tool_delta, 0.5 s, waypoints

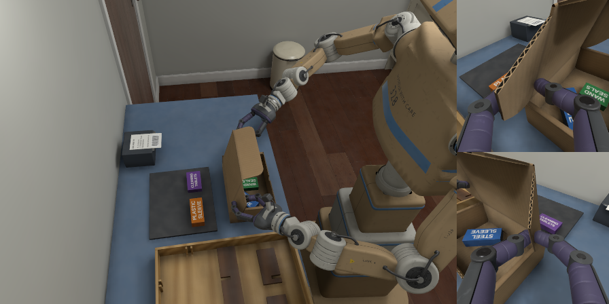R 46 888 862, -67 31 -67, -71 0 71, 0, tips 0 -7 146, 0 8 146. L 30 904 601, -70 31 65, 68 0 73, 7, tips 0 9 144, 0 -14 147. Base. Camera 1041, 0 75 66, 100 0 0

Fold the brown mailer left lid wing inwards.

R500500500500500500500t500511495i500481490 L501499497500500500513t500508501i500497499 B500500500
